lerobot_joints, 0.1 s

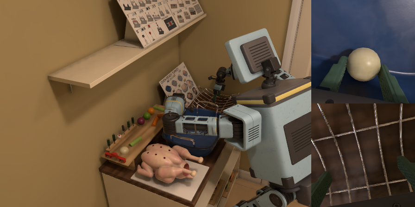R joints 124 20 -116 62 -72 67 8, 657 -169 87, 12 7 -99, 50 -86 0, 110. L joints 107 45 -88 93 -95 86 -102, 539 259 64, 0 -1 -100, -51 86 -1, 52. Torso joints 429. Base. Camera -703 1115 1097, 76 -42 -49, -52 -85 -7
{"right_j1.pos": 123.9, "right_j2.pos": 20.5, "right_j3.pos": -115.8, "right_j4.pos": 62.4, "right_j5.pos": -72.2, "right_j6.pos": 66.8, "right_j7.pos": 7.5, "right_grip.pos": 100, "left_j1.pos": 106.8, "left_j2.pos": 45.4, "left_j3.pos": -87.9, "left_j4.pos": 93.0, "left_j5.pos": -95.0, "left_j6.pos": 86.5, "left_j7.pos": -101.9, "left_grip.pos": 48, "t1.pos": 428.8, "forward.pos": 0.0, "left.pos": 0.0, "turn_left.pos": 0.0}

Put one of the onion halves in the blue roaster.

{"right_j1.pos": 123.9, "right_j2.pos": 20.5, "right_j3.pos": -115.8, "right_j4.pos": 62.5, "right_j5.pos": -72.2, "right_j6.pos": 66.8, "right_j7.pos": 7.5, "right_grip.pos": 100, "left_j1.pos": 104.0, "left_j2.pos": 44.7, "left_j3.pos": -88.8, "left_j4.pos": 92.0, "left_j5.pos": -97.0, "left_j6.pos": 83.7, "left_j7.pos": -102.2, "left_grip.pos": 45, "t1.pos": 428.8, "forward.pos": 0.1, "left.pos": -0.1, "turn_left.pos": 0.0}
